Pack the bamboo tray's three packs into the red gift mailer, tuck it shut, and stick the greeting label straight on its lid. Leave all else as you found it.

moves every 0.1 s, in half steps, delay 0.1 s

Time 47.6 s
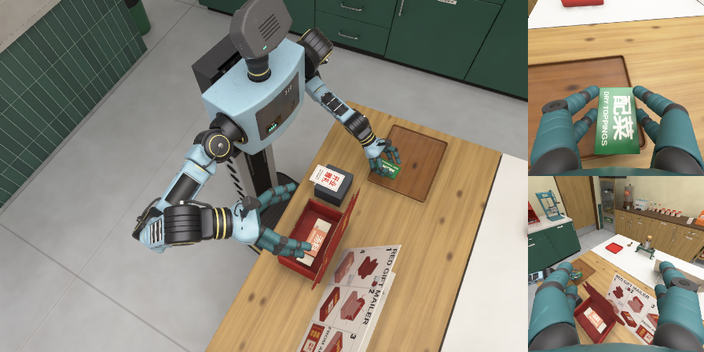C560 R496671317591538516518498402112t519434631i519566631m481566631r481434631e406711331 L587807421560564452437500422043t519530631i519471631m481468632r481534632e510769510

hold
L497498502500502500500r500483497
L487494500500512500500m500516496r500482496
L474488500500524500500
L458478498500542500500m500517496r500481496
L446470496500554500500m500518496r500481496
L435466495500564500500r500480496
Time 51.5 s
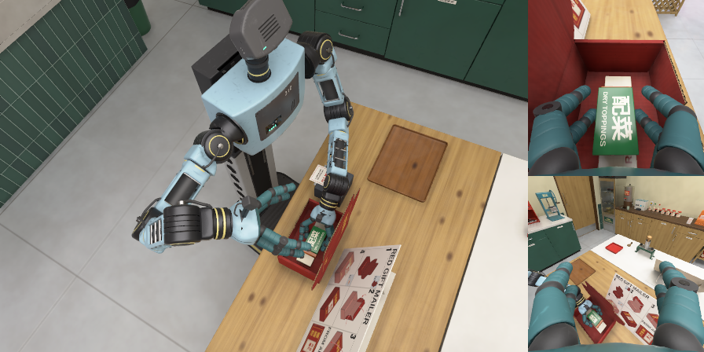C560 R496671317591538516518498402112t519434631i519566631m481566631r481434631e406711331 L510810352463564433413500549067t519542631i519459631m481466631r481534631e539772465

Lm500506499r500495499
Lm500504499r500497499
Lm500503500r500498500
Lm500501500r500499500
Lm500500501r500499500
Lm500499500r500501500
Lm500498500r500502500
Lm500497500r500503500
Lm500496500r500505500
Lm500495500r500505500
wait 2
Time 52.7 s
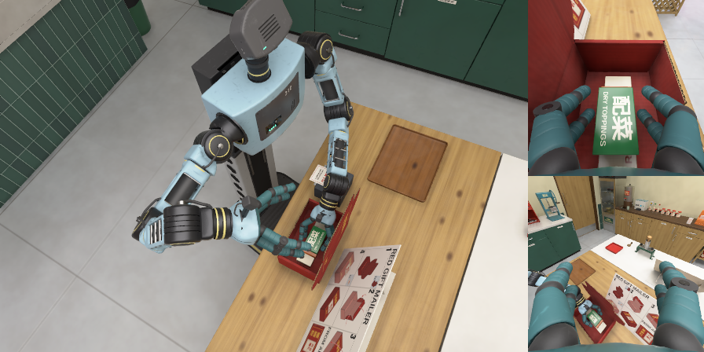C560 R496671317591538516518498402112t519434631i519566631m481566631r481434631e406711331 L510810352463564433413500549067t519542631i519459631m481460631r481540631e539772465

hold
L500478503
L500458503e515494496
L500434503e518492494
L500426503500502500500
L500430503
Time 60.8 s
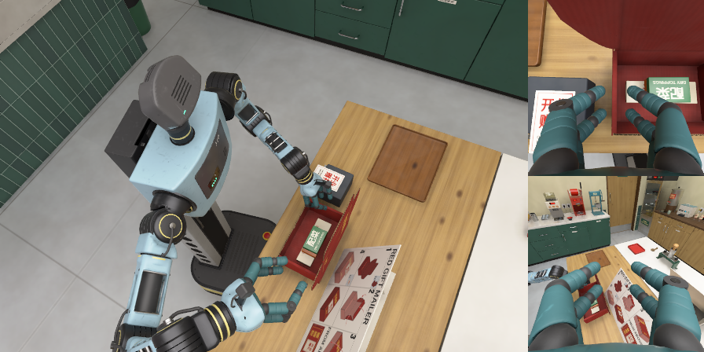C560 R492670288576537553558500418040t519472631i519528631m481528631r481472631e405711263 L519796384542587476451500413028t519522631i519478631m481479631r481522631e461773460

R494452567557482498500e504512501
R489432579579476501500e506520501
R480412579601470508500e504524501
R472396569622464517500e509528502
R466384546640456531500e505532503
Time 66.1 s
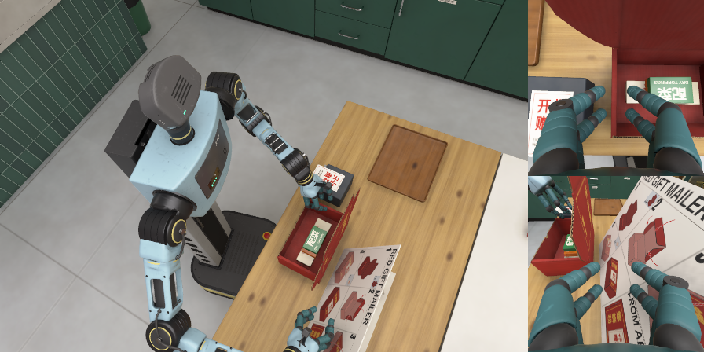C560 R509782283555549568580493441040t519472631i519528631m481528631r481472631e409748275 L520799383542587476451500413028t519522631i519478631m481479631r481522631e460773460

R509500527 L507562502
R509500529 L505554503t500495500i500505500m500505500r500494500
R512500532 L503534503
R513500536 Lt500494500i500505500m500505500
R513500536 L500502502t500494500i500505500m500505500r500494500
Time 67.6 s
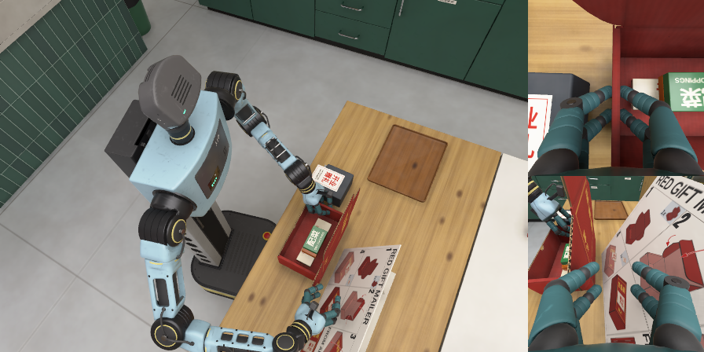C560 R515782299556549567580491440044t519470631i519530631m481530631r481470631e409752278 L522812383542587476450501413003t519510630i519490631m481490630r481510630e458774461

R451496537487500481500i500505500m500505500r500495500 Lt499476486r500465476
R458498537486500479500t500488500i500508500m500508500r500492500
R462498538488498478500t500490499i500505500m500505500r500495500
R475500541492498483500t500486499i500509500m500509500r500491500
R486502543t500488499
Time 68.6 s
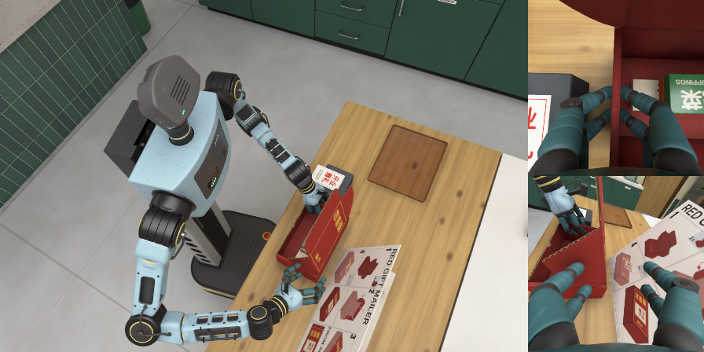C560 R504783314564545562576471442079t518450630i519544631m481545631r481456631e393751280 L522812383543587476450501413003t519510630i519491631m481490630r481509630e458774461

R529496534504500507500t501505501i500498500m500498500r500502500
R528496530t500506501
R521498528t500507501i500496500m500496500r500504500
R514500523t500505500i500496500m500496500r500504500
R507500521500502498500t500505500i500496500m500496500r500504500
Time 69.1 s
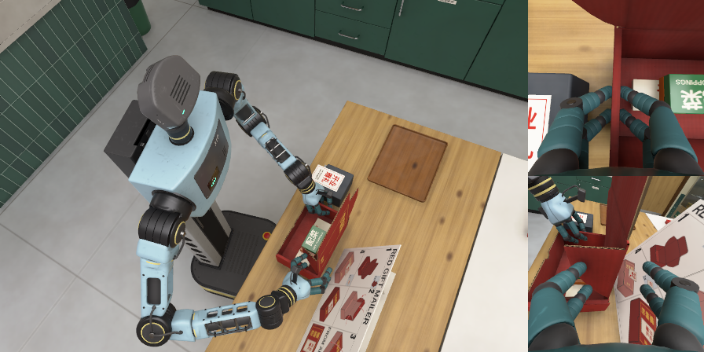C560 R509782321562547563578476442073t519454631i519543631m481543631r481457631e399753280 L522812383543587476450501413003t519510630i519491631m481490630r481509630e458774461

R503502520499502496500t500505500i500496500m500496500r500504500
R500502518497500497500t500510500i500490500m500490500r500510500
R500502518497500497500t500504500i500495500m500495500r500505500
R500502516497500495500t500511499i500483497m500483497r500517497
R499502515t500518497i500473493m500473493r500527493
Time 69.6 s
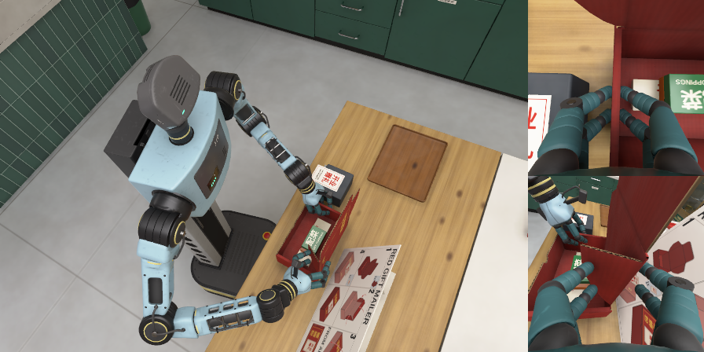C560 R510783325563546563577474442054t519464631i519534631m481534631r481466631e400754281 L522812383543587476450501413003t519510630i519491631m481490630r481509630e458774461

R497502513497500495500t500512498i500482496m500482496r500518496
R497502511497500495500t500511498i500487497m500488497r500512497 Lt500476486i500534475m500535475r500466477
R496504509497500495500t500510499i500489498m500493499r500507499
R496504509497500497500t500511499i500489498m500492499r500507499
R496504509497500497500t500510498i500487497m500491498r500508498
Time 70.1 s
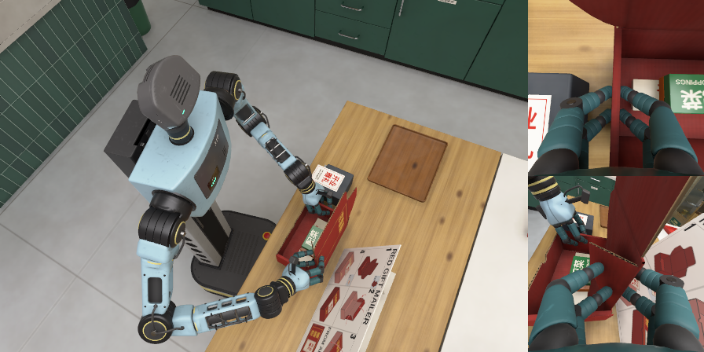C560 R509783327565544562576469442023t518478629i519517628m481513627r481488627e398754282 L522812383543587476450501413003t519510630i519491631m481490630r481509630e458774461

Rt500510498i500486496m500488496r500510497
Rt500509498i500485495m500486495r500512496
Rt500508498i500486495m500486494r500514494
Ri500488495m500487494r500516492
Ri500488494m500487493r500518490
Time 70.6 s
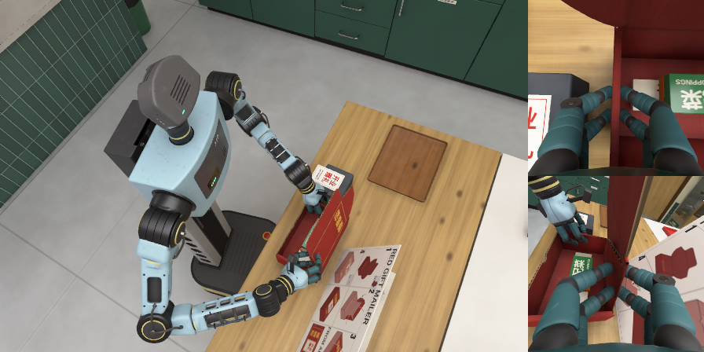C560 R509784328566544561575468443003t518489628i519508627m481507627r481491627e397755282 L522812383542587476450501413003t519510630i519491631m481490630r481509630e458774461

Rt500506498i500487494m500485493r500519490
Rt500507497i500486493m500484491r500520488
Ri500485493m500483491r500521488 Lt500481491i500527483m500528483r500473485
Rt500507497i500483492m500482490r500522487 L499506504t500493497i500510495m500510495r500490496
Rt500508496i500483491m500481488r500523485 L499500502t500501500i500499500m500499500r500501500
Rt500509496i500482491m500480488r500524485 L500500502500500500500t500503500i500497500m500497500r500503500e505498503
Ri500481490m500479487r500525484 L499496502t500505500i500496500m500496500r500505500e507498504
Rt500510495i500480489m500478486r500526482 L497476505t500507500i500493500m500494500r500507500
Ri500479488m500477485r500527481 L496452507i500494500r500506500
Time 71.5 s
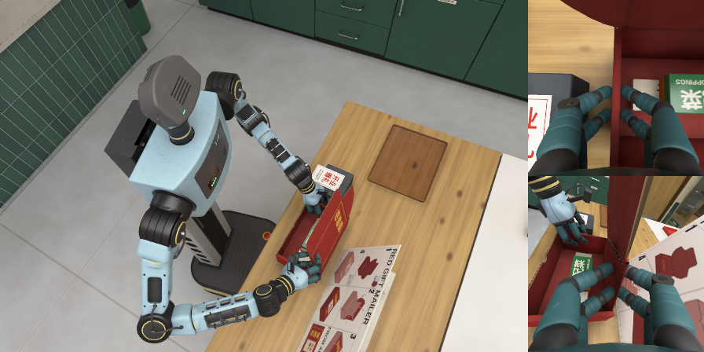C560 R509784328565544561575468443002t518490628i519508628m481506627r481492627e397755282 L522812383542587476450501413011t519514631i519487631m481486631r481513631e458773461

R499502504498500499500t500511494i500478487m500476484r500528480 L501436512501510496500t500503500i500496500
R499504502t500512494i500477486m500475483r500529479 L509432520504524493500t500496500i500505500m500504500r500496500
R499506502497500497500m500475482r500529478 L522446532507542486500t500496500i500505500r500496500
R500508502 L534460539508554484500t500496500r500501500
R500510502 L544472543510562481500t500496500i500504500m500505500r500502500
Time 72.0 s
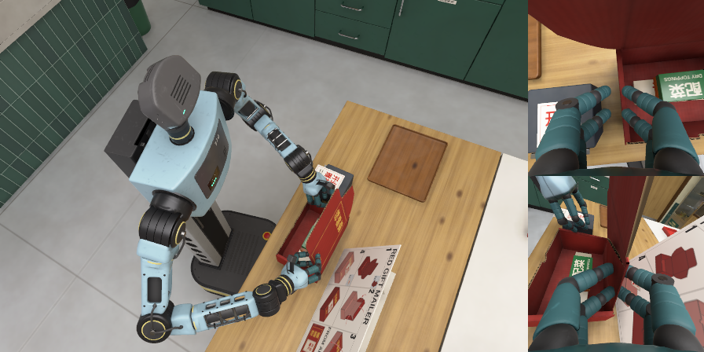C560 R509784328566544561575467443001t519491627i519508628m481506627r481492627e397755282 L523799387543586472437506423012t519515631i519486631m481486631r481518632e462771465

R500510500t500511495r500530478 L548476546509566479500t500496500e544444580
L550476545509568479500t500495498i500509497m500509497r500488497e542438578
L550476543509568479500t500498500i500502500m500501500r500495500e539434573
Rm500474482 L550476543509566479500r500496500
L547476542509566479500t500499500i500503499m500503499r500497499
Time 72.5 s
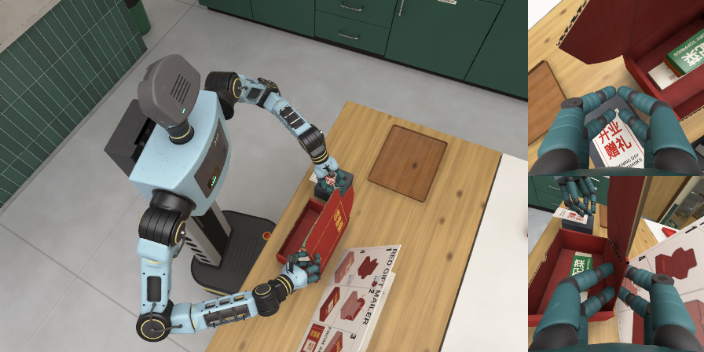C560 R508784328566544561575466443001t519491627i519508628m481506627r481492627e397755283 L533794396538582457410523464001t519510630i519492630m481492630r481512630e471760482

Ri500477487r500530477 L548476537509566479500t500490495i500516492m500516492r500484492
L551474531509566477500t500498499i500504499m500504499r500496499
L552474518507566478500t500494498i500509496m500509496r500490496
L551474508504568476500t500503502i500495502m500494502r500502502
Rm500474481 L552474493504568474500i500495502r500502502
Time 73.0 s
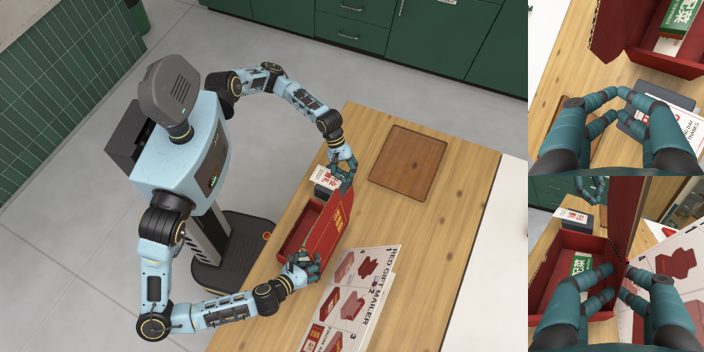C560 R508784328566544561575466443001t519491627i519508628m481506627r481492627e397755283 L544788403527580446409540513000t519508630i519495629m481495629r481508629e478748490

Rr500530476 L553474483502566475500t500502501m500495502
Ri500478487 L551476471502566473500
L547476464500566473500
Rt500510496r500530477 L537478460497566472500
L527480458497566472500
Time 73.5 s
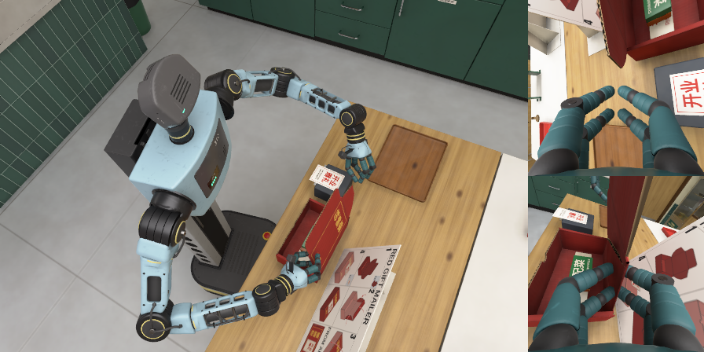C560 R508784328566544561575466443001t519491627i519508628m481506627r481492627e397755283 L555783398512577437436555554003t519510631i519491631m481490631r481510631e488747482

L514486457495564472500
Ri500478488 L504488458493564471500
Rr500530476 L492490459491564471500
L486492460491564471500
L482494461491560473500
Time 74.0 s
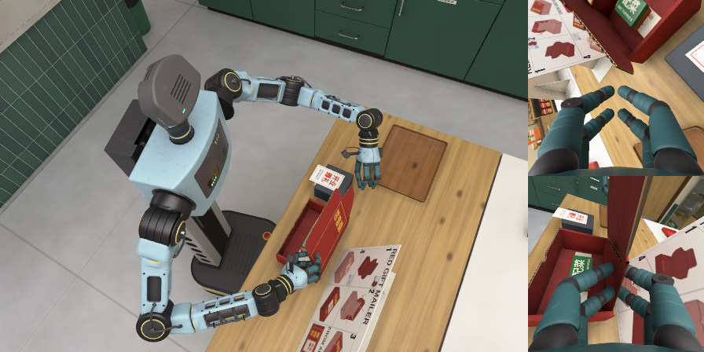C560 R508784328566544561575467443001t519491628i519508628m481506627r481492627e397755283 L556780389495572431482567572003t519510631i519490631m481490631r481510631e496747470

Rr500531475 L483496463492556475500
L485496471493544481500
L486498479497532486500
Rm500473480r500530475 L493498489498518492500
R500510500
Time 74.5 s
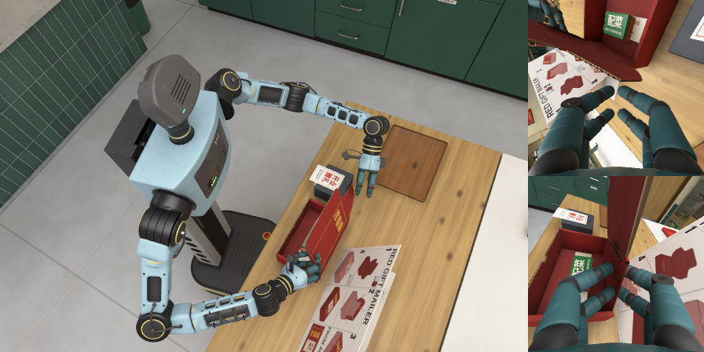C560 R508784328566544561575467443001t519491628i519508628m481506627r481492627e397755283 L553779382481571432518571569003t519510631i519490631m481490631r481510631e500746462

Rt500509496
hold
hold
Ri500479488r500531474
hold
Ri500479489 L500500498
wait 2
R500510500498500499500 L493504504
Rt500509497 L483508508498500500500
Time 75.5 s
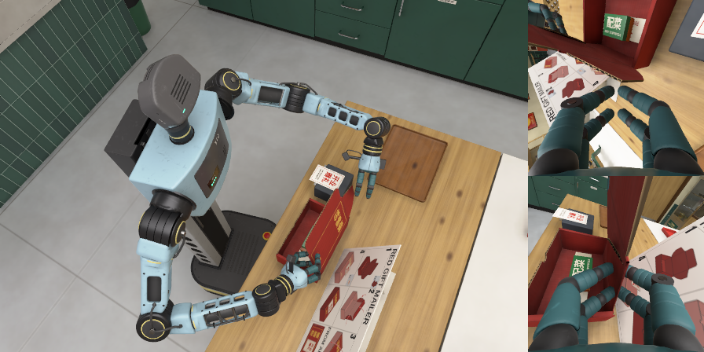C560 R508784328566543561575466443001t519491628i519508628m481506627r481493626e397755283 L552779382480571432520571568003t519510631i519490631m481490631r481510631e500746461

L473514515487502505500
Rm500473479 L467518516475502508500
Rr500531473 L465520517473500509500
L464518513477500508500
L465516507
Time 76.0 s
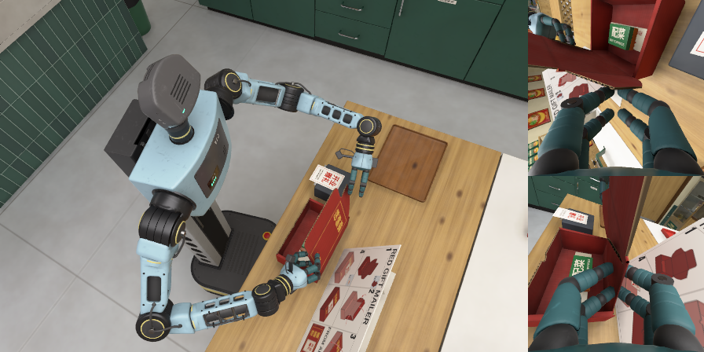C560 R508784328566543561575466443001t519490628i519508628m481506626r481493626e396755283 L546782385478561424517579559002t519509631i519490631m481490631r481510631e495750466

L463516501
L466514496498500500500t500502501
L467512492
L470512489
L472512486
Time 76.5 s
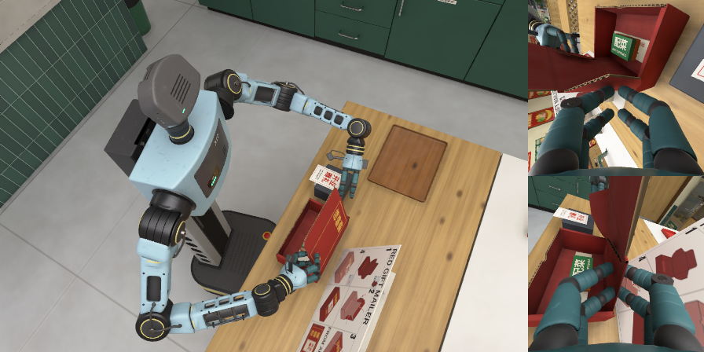C560 R508784328566543561575465443001t519490628i519508628m481506626r481493626e396755283 L539784385477557421516582555004t519510631i519491631m481490631r481510631e489754471

L473510484i500499500
L471510484
L469508483
R502510500498500499500i501480490 L468508485
R495510503492498494500 L471512493i500497501
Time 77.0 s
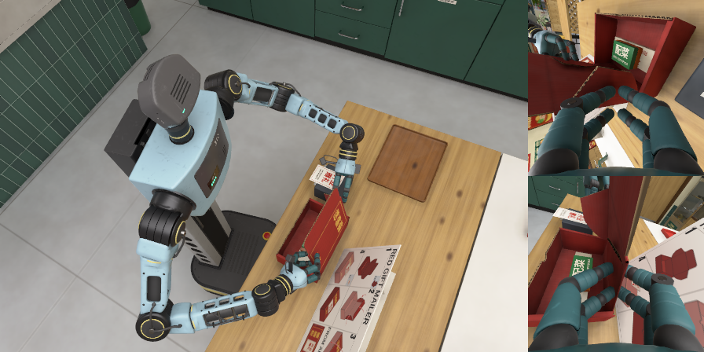C560 R508784328566543561575465443001t519490628i519508628m481506626r481493626e396755283 L533786382477558422516582555002t519511631i519492630m481490631r481510631e486756472

R486510510486494487500 L478516501
R477514516481492480500t499508497i501479489r500532472 L482524509i500496502
R474516519477490475500i501479489 L482526511
R470518520472488472500i501479489 L480530511504500499500i500496502
R468520520470488472500i501480489 L481532513510500498500e493496514
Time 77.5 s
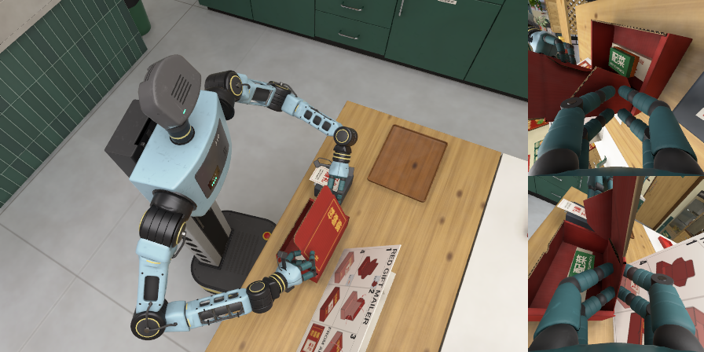C560 R504785330569541560572450451001t518491628i519508628m481506626r481493626e392754284 L528791382477557421516582555003t519511631i519492630m481490631r481510631e483757475

R470524520470488472500 L482534511516500496500i500495502
R472524519471490474500i501480490 L486532510519500493500
R475524516473492476500 L487530507521500493500t500499500i500495502
R479522514476492479500i501481490r500531472 L492524508519500493500i500495502
R486516510r500531473 L502502518514500497500
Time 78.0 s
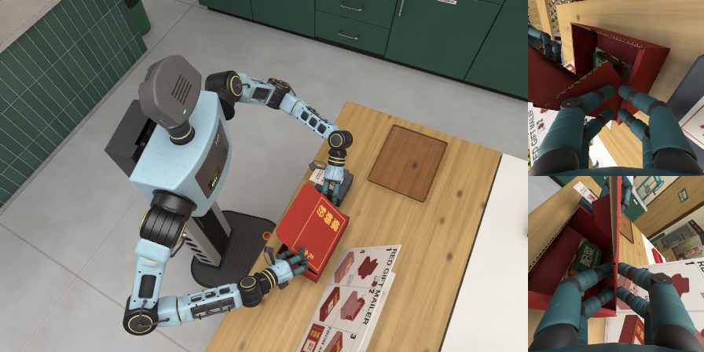C560 R499790334572538558562428469001t518490629i519507628m481506626r481492626e386754287 L525798385479568429519574565003t519510631i519491631m481490631r481510631e482756477

R493508506490498494500i501482491 L515476527508498498500
R497504503r500532472 L528436528508494498500
L533404517512488497500i500498500
Rr500532473 L522384488514486497500i500502499
Rr500532472 L502382458514486497500
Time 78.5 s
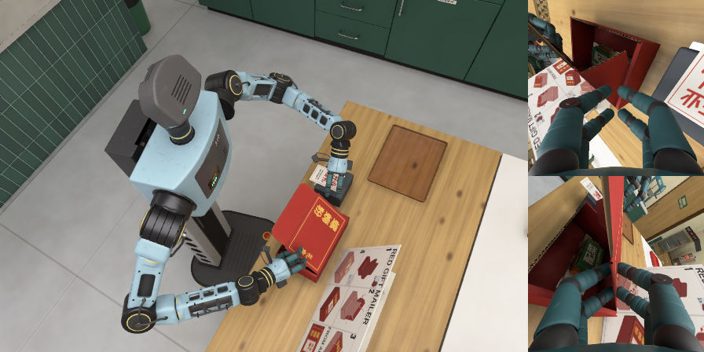C560 R497792335573538557560424473001t518490629i519507628m481506626r481492627e384754288 L530788389484574435518567572007t519510631i519487632m481490631r481510631e484752480

Rr500532473 L474394430512490497500i500503499
L451410411510492498500
L429436404506492499500
L410460403504494499500
Ri500483492r500532472 L396480406502496501500
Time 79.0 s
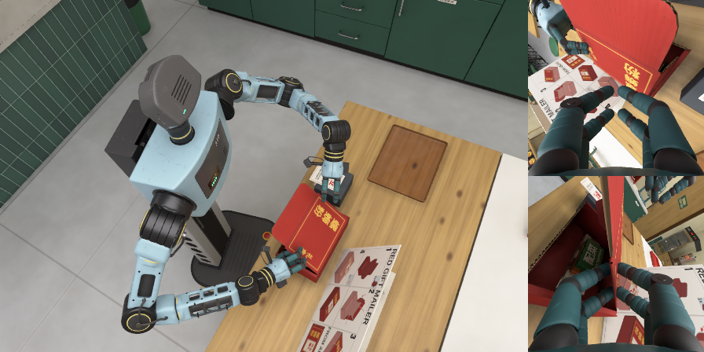C560 R497792335573538557560424473001t518490629i519507628m481506626r481492627e384754288 L522768372491579440513561578004t519510631i519490631m481490631r481510631e494749471

L392492411502496501500
L395498419
L401500426502498500500
L422498441
L444498458
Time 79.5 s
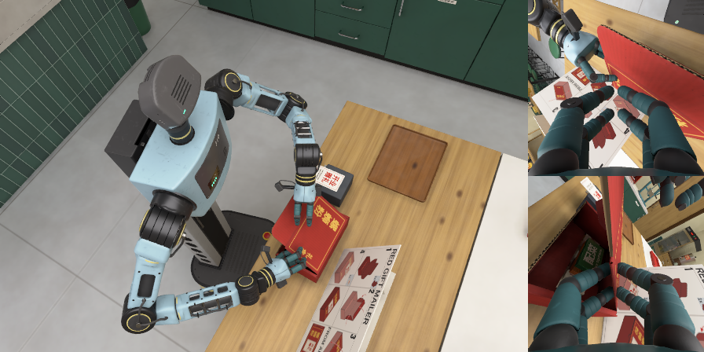C560 R497792335573538557560424473001t518490629i519507628m481506626r481492627e384754288 L500767353492581442511559580003t519510631i519490631m481490631r481510631e496753456

L468500479
hold
hold
Rt501509496
hold
hold
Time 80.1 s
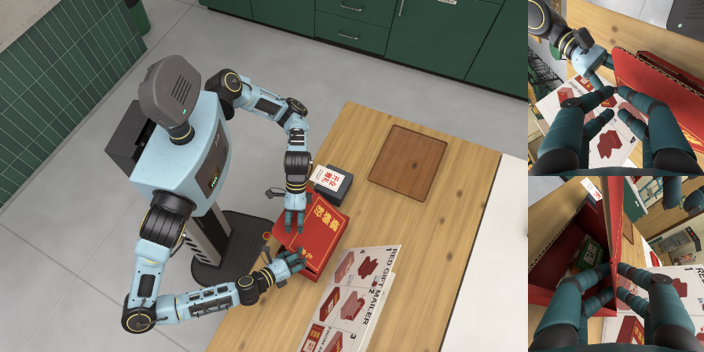C560 R497792335573538557560424473001t519490629i519507628m481506626r481492627e384754288 L494767349492581442511559580003t519510631i519490631m481490631r481510631e496754450

Rt500509496
L499498502
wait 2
L484512512
L472524519500498498500
L465534523494494499500
L462534520490490500500
L457536517486486501500
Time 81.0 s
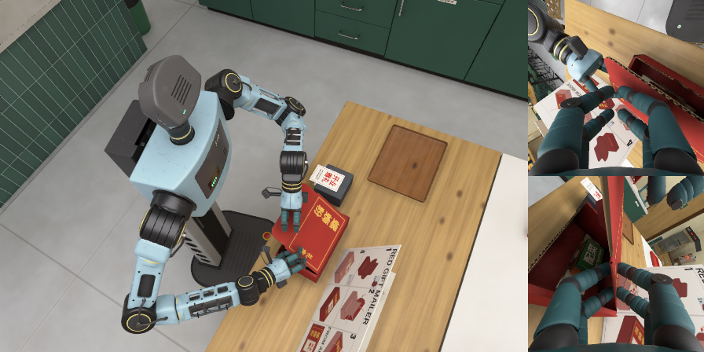C560 R497792335573538557560424473001t519490629i519507628m481506626r481492627e384754288 L491770351493580441510559580003t519510631i519490631m481490631r481510631e493756454

Rt500510495i500485493r500531473 L448538515484486502500t500501500
Ri500487494r500532472 L443542512482486502500t500503500
Rt500513494i500489495 L440546509482486500500
Ri500491496 L450550504484484500500t501506502
L463554499484484500500t501507503
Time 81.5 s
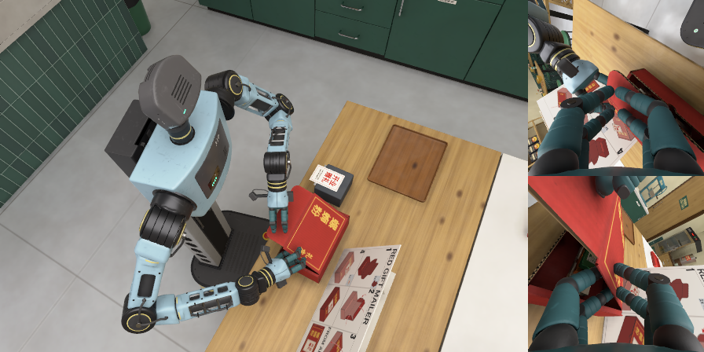C560 R497792335573538557560424474001t518486630i519503627m481506626r481492626e384754288 L481778354499573431501569573000t518506629i519490631m481490631r481510631e482763464

L482556494484486500500
L497554488484486500500t500505502r500505502
L508550484484486500500t500503501r500509504
L518546481485486499500t500499500r500512505
L523540478485486498500t500497499r500515506
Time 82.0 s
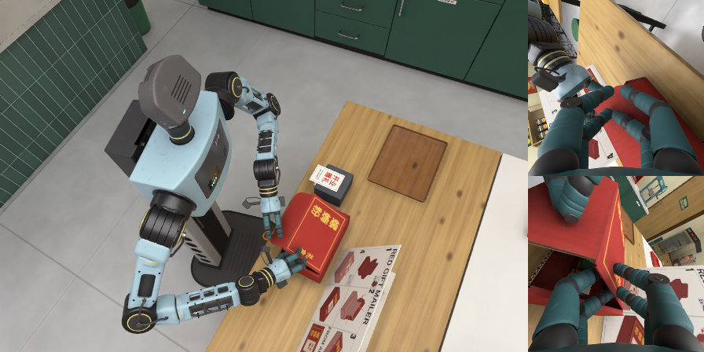C560 R498792335573538557560424475001t518486630i519503627m481506626r481493626e384755288 L477788352508563423494577563007t519513632i519490631m481488632r481501627e471767469

L526534479485486498500r500515506
L519524485r500506502
Ri500488494 Lm500501500r500498500
Ri500486493m500474481 Lr500495499
hold
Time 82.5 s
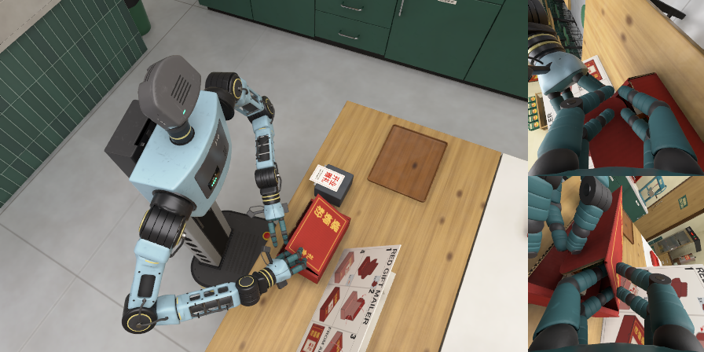C560 R498792334573538557560424474001t518489629i519506628m481506626r481492626e384755288 L481794348515556418491583555004t519510631i519490631m481491631r481515633e466769469

Lr500497499
hold
R495500503498500499500 L502506500500498500500
R495502505495498495500 L502512500500496500500
R491506506492498494500 L500520502m500499501
R490510509489496490500 L499524502
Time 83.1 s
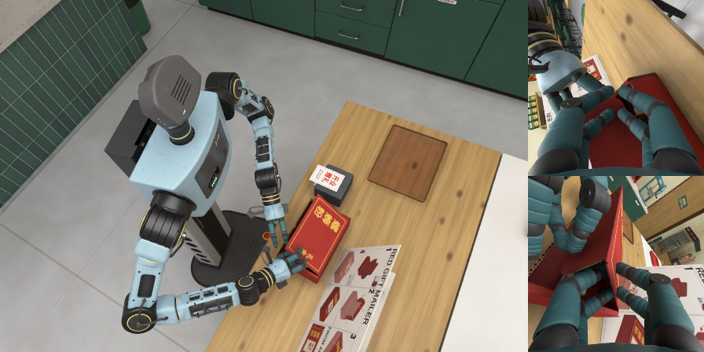C560 R498792334573538556559423474001t518489629i519506628m481506626r481492626e384755289 L481795348516556419490583555004t519510631i519490631m481491630r481510631e465769469

R488514509487496489500i500485492 L495524505500498500500
R488516509485496487500 L495522505
R488518509483496488500t500511495 L495518505m500497502
R488518509483496490500i500484492 L493516506502500501500
R488518509485496489500t500510496 L492508508502502501500m500496502
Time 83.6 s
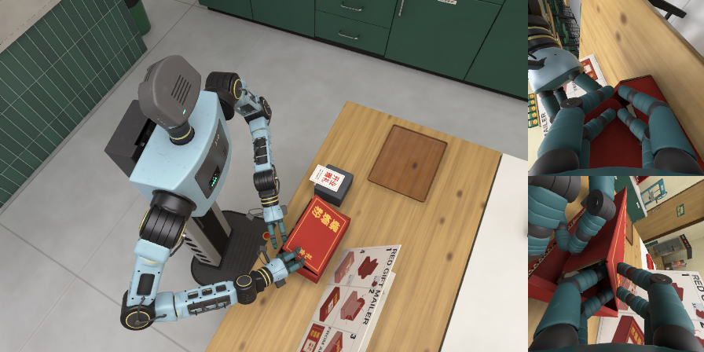C560 R496795336575536555553417483001t518490629i519507629m481506626r481492626e382755291 L480800348517556419489583555004t519510631i519490631m481492630r481510631e463770469

R489516507485498491500i500483491 L490502511504504501500m500495502
R491512506 L494498508m500494502
R495508503493500498500 Lm500493502
Lm500492502
hold
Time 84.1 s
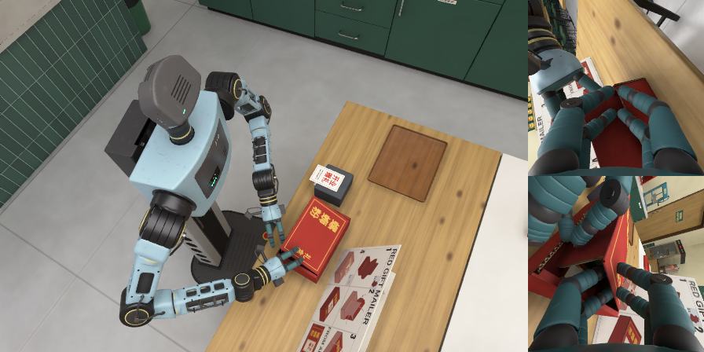C560 R495797336577536553548413490001t518490629i519507628m481506626r481492626e381756293 L478801350515558420489582557004t519510631i519490631m481493630r481510631e463769470

R497502503 Lm500491503
hold
Lm500491503
L500498502
L488490509m500490503
L476478520m500490503
L490462535506502501500
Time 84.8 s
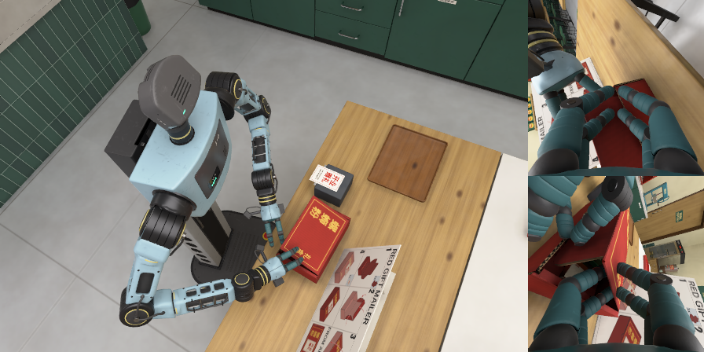C560 R495797336577536553548413491001t518490629i519507628m481506626r481492626e381756293 L477800351515558420489582557004t519510631i519490631m481489631r481510631e462769471

L514448548515506501500m500499500
L543436557523510502500m500505499
Rr500531473 L562430561530512503500m500506498
L576428557530512505500
Rt501510495m500475482 L582436548530512503500m500503499
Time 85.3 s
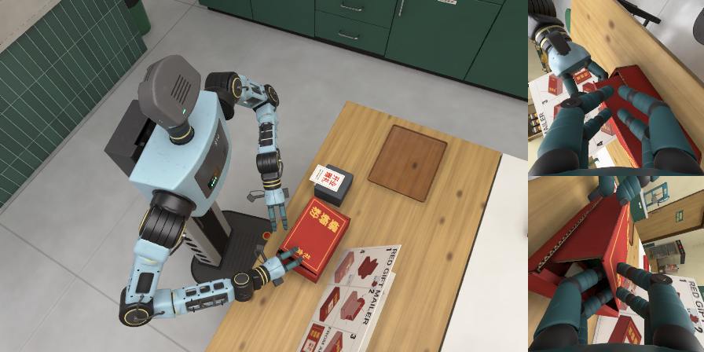C560 R495797337577536553548413491001t518490629i519507628m481506625r481492626e381756293 L483788362510569428492573568004t519510631i519490631m481488632r481510631e471763477

L587462518521510503500
Rt500508496i500487494m500480487r500526481 L589490486
Rt500503499i500496498m500493496r500510495 L584512465
R498500500t499499500i500501500m500501500r500499500 L569520464
R498498500t500497500i500503500m500503500r500497500 L542528477
